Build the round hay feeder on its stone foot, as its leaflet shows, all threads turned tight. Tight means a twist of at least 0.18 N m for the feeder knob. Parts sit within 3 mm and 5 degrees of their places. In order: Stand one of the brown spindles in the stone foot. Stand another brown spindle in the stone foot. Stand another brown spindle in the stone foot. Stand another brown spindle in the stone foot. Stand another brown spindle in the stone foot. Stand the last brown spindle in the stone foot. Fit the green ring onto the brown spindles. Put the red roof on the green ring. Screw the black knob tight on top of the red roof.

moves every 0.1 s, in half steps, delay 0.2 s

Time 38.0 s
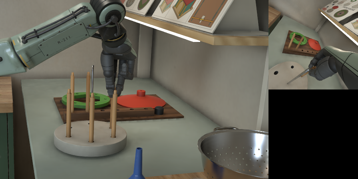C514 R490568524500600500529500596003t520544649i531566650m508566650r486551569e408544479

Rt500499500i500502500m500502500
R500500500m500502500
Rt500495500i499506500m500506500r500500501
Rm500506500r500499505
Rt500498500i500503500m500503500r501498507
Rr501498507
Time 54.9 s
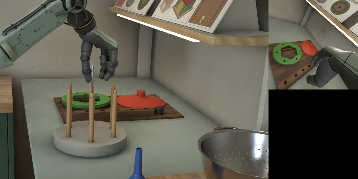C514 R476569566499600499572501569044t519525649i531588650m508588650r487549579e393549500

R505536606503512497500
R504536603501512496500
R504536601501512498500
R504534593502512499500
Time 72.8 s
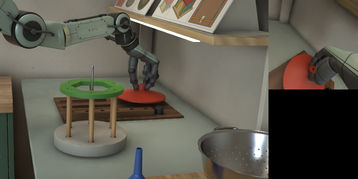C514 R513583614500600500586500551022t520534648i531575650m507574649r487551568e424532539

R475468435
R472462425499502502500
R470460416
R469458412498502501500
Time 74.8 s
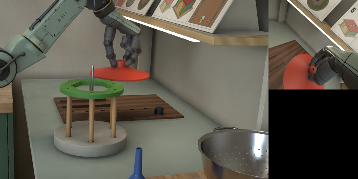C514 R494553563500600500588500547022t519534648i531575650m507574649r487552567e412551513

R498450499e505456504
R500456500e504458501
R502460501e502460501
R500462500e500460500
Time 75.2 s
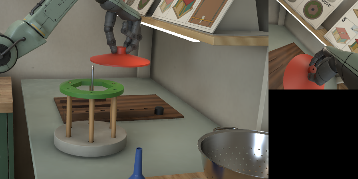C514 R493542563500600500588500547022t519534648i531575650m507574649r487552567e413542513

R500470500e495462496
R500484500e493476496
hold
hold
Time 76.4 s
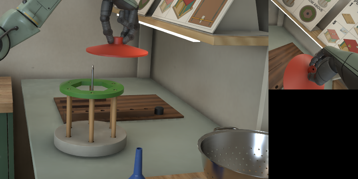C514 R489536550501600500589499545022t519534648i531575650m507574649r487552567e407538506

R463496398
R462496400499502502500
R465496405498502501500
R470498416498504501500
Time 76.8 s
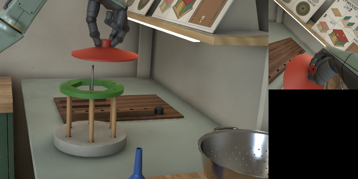C514 R481535528500600501590499543022t519534648i531575650m507574649r487552567e401543496

R481506444
R489514472
R496510491
Rt502517496i498490497m501494498
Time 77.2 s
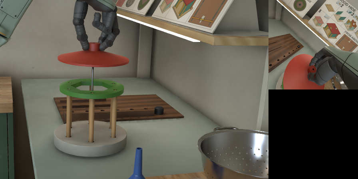C514 R476536515500600500591500542022t519534648i531575650m507574649r487552567e396545491

R500500500
hold
hold
hold
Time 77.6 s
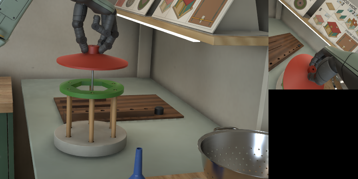C514 R476537515500600500591500542022t519534649i531575650m508575650r487552567e395545490

hold
R499504502501500498500
R499510502499500496500
R499514502
R499518502
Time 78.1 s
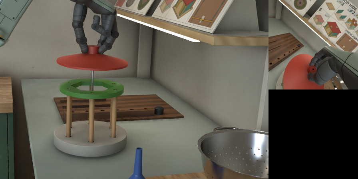C514 R476538515501600500591499542022t519534649i531575650m509575650r487552567e393545490

R500530500
R500540500
R498546499
R498546499
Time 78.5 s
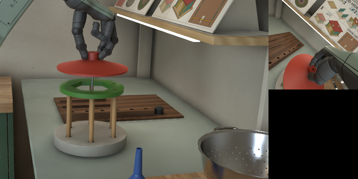C514 R476544515502600499591499542022t519534649i531575650m509575650r487552567e388547490

R498534499
R500522500
R500510500
hold
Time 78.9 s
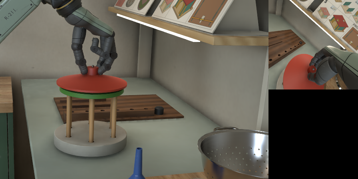C514 R476552515502600499591499542022t519534649i531575650m509575650r487552567e382548489

hold
R500502500t502513497i499493498m500495499
Rt501504499i500497499m500498499
Rt500499500i500501500m500501500
hold
Ri499501500m500501500
Rt500499500m500501500
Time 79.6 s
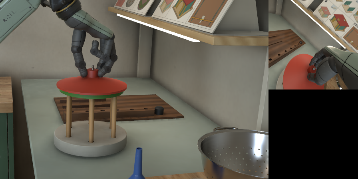C514 R476553515502600499591499542026t519532649i531577650m508576650r487552567e382548489

Rt500497500i500503500m500504500
Rt500494500i500507500m500509500r500499504
Rt500496500m500510500r500497507
Rt500499500m500506500r500497509
R500496500m500501500r500499507
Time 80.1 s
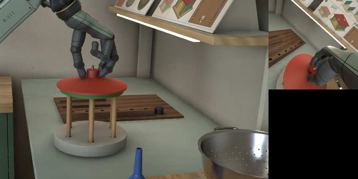C514 R476553515502600499591499542038t519527649i531583650m508584650r487550571e382548489

R500484500t500499500i500502500m500500501r500500505
R502468501t500499500r500500503
R503448503i500501500
R507440510500504500500r500500501
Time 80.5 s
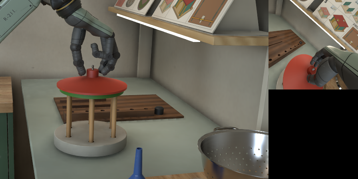C514 R476550515502600499591499542040t519527649i531586650m509586650r487549579e384548489

R519464526502510501500m500500499
R534494547502516499500
R548516566502522499500
R553528576503528497500
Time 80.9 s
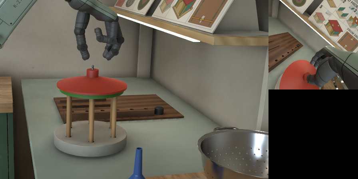C514 R481542521502600500594498535040t519526649i531586650m508586650r487549579e393546493

R558532579503530497500
R558534581503530497500
R555530576504528495500
R548528566504524495500
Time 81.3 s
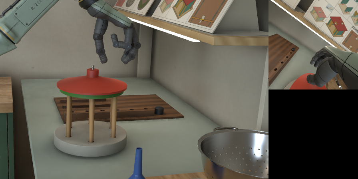C514 R493549538503600502599497514040t519526649i531586650m508586649r487549580e398543501

R534520547503516497500
R521512529501510496500
R509504511
R501502502501502498500
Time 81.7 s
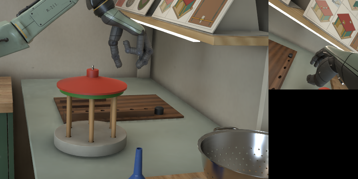C514 R501553549506600502600494501040t519526649i531586650m508586649r487549580e402540507

hold
hold
R500504500
R500516500e500516500
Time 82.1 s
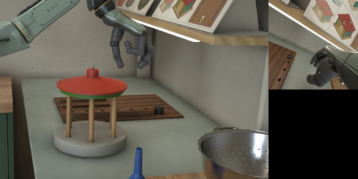C514 R501553549506600502600494500040t519526649i531586650m508586649r487549580e402540507

R501530498e502532501
R501542498e500542500
R502550501e497544497
R500550500e497544497
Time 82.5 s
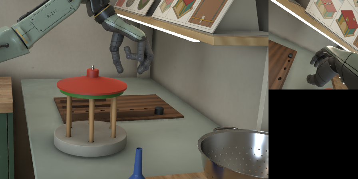C514 R501559549506600502600494500040t519526649i531586650m508586649r487549580e402546507

R500542500e500542500
R500538500e500542500
R500542500e500542500
R500542500e500542500
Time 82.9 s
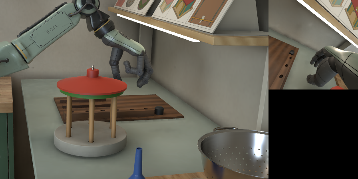C514 R501570549506600502600494500040t519526649i531586650m508586649r487549580e401556507

R500540500e500542500
R500532500e504540501
R500518500e505528504
hold
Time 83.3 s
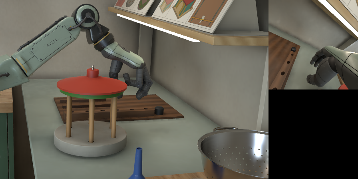C514 R501578549506600502600494500040t519526649i531586650m508586649r487549580e402565507

hold
hold
R498502499
hold
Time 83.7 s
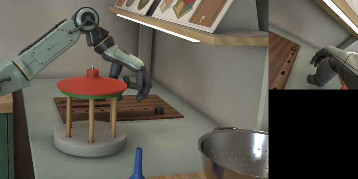C514 R502579549506600502600494500040t519526649i531586650m508586649r487549580e402566507

R503502505500502500500
R509504513500504500500
R520508531502510499500
R534516549502518499500
R546520565502524499500
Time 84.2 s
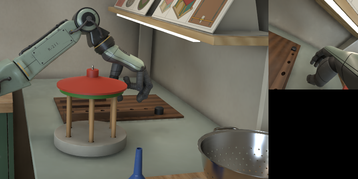C514 R503579551506600503600494497040t519526649i531586650m508586649r487549580e404565509

R552522573503526497500
R552520573504526495500
R548518570503526497500
R544518565503524497500
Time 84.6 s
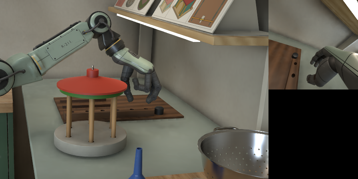C514 R513584565508600503598493479040t519526649i531586650m508586649r487549580e412557521

R542516558503520497500
R537516550503518497500
R534516541503516497500
R526518526
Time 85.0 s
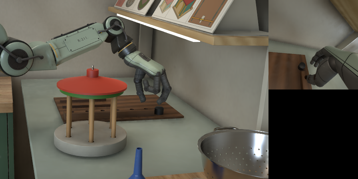C514 R523588579510599503592492463040t519526649i531586650m508586649r487549580e422544532

R519516514501504498500
hold
R504502501
hold
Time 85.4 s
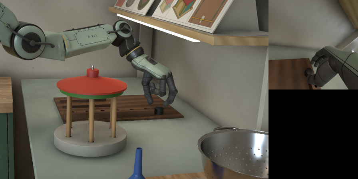C514 R528592584511599503590491457040t519526649i531586650m508586649r487549580e426538537

hold
hold
R501504498499500504500
R501510498498500508500
R502518501497500512500
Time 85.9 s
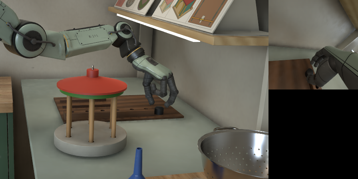C514 R528592584511599503590491457040t519526649i531586650m508586649r487549580e426537537

R502524501496500513500
R502522501497500512500
R502520501498498508500
hold
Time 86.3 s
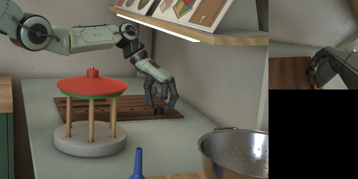C514 R528596584503600501590498457040t519526649i531586650m508586649r487549580e431530539

hold
hold
Rt500502500i500498500m500499500
Rt500505500i500494500m500496500
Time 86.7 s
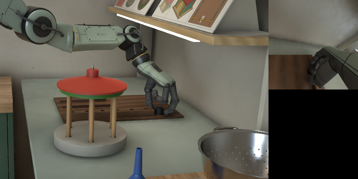C514 R528598584500600500591500458040t519526649i531586650m508586649r487549580e432528540

Rt500505500m500496500
Rt500505500i500494500m500496500
Rt500504500i500494500m500496500
Rt500504500i500494500m500496500
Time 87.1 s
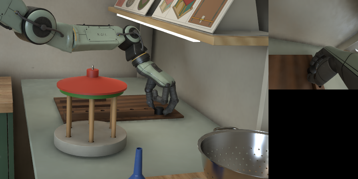C514 R528598584500600500591500458030t519532649i531579650m508582649r487549580e432528540

Rt500499500i500499500m500496501
Rm500495500
Rt501505499i500496499m500499499
Rt501513497i499492498m499498498r500500498
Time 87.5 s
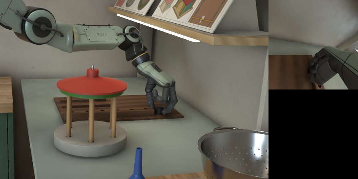C514 R528598584500600500591500458027t519531649i531577651m508577650r487549580e432528540

Rt501514497r500500496
Rt501513497i499493498m500496499
Rt502514497i499492498m500495498r500500497
Rr500500497
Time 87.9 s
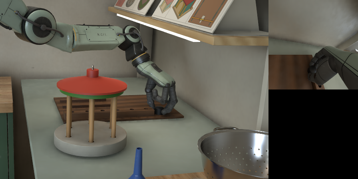C514 R528598584500600500591500458024t519534649i531576650m508578649r487549576e432528540

Rr500500497
Rr500500497
R498492499501500498500r500501497
R496482499502500494500
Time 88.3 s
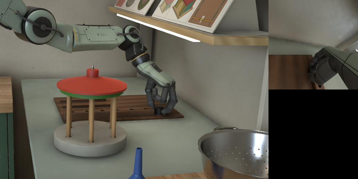C514 R528598584500600500591500458023t519534649i531575650m508577649r487549572e432528540

R494472498503500488500r500501497
R490464497504500485500
R485470487503494488500t502516496i498491497m500494498r500501498
R481480478502488494500t503517495i498490497r500502499
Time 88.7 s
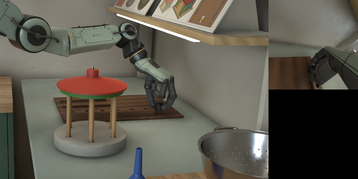C514 R527592584508600503590494458023t519534649i531575650m508577649r487550569e426537537

R476488466498480499500t503518495m500493498
R471490456497472503500
R466490451497468503500
R463490448497466503500
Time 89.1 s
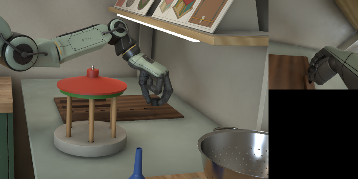C514 R522589577509600504596492472023t519534649i531575650m508577649r487552568e419549528

R463492450496466505500
R464492450496466505500
R465490448496466505500
R463490448496466505500
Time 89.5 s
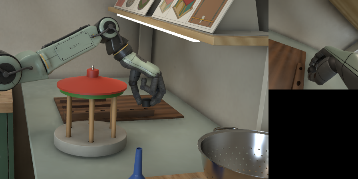C514 R514586566506600503600494498023t519534649i531575650m508577649r487552568e411559516

R463490448496466505500
R464492450496466505500
R466492453496468505500
R469492456496472505500
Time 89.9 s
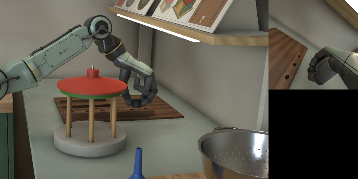C514 R505584554503600502597497524023t519534649i531575650m508577649r487552568e406564507

R476494466499478504500
R487498480499486504500
R495500490
R499500498499498502500
